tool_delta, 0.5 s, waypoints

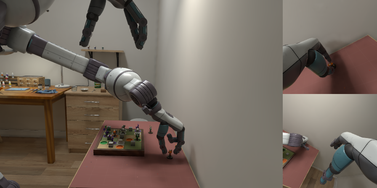R -77 -33 530, 0 100 0, 100 0 1, 119, tips 21 -14 152, 30 130 154, 6 130 155. L 128 366 731, 0 100 0, -100 0 -9, 10, tips 21 -36 153, 23 -80 155, 9 -54 92. Base. Camera 1181, 1 19 98, 100 -3 0

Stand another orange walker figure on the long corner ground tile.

R500500500 L500500500500500500492t500495500i501507500m500500500 B500500500
